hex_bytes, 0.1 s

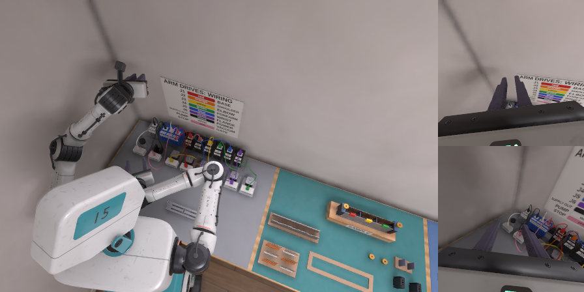R -355 1018 510, -30 46 84, 94 1 33, 60. L -284 667 688, 1 49 87, 100 0 -1, 21. Base. Camera 1274, 2 86 51, 100 -3 0

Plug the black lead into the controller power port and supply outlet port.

done
